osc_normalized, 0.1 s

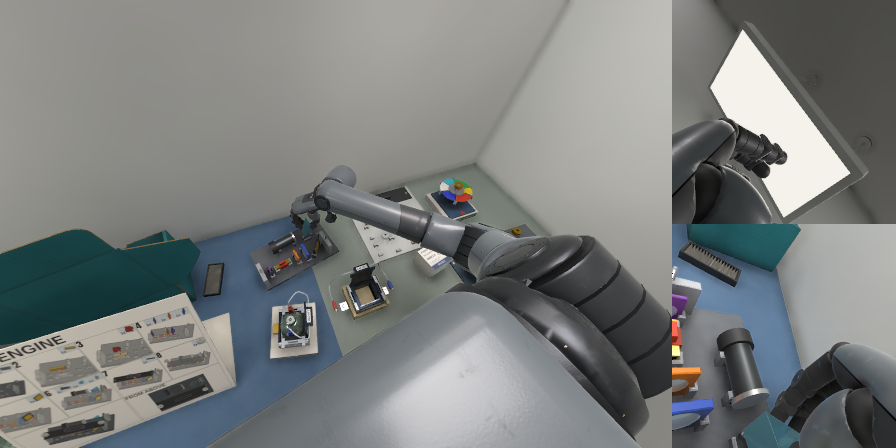R 563 -188 929, 0 -1 -100, 68 74 -1, 20, tips 17 28 123, 25 64 125, 6 65 124, -14 43 57. L 368 298 1713, 26 -60 76, -39 -78 -48, 96, tips 17 13 122, 29 -106 123, 6 -107 125, -18 -107 121. Base. Head -30 54. Camera 114 -36 1576, 51 -29 -81, -50 -87 0

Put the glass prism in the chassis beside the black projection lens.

[-0.003, 0.004, -0.009, 0.018, 0.006, -0.027, 0.91, 0.000, 0.000, 0.000, 0.000, 0.000, 0.000, 0.000, 0.000, 0.000, 0.000, 0.000, 0.000, 0.000, 0.000, 0.000, 0.000, 0.000, 0.000, -1.00, 0.000, 0.000, 0.000, 0.000, 0.000, 0.000, 0.000, 0.000, 0.000, 0.000, 0.000, 0.000, 0.000, 0.000, 0.000, 0.000, 0.000]
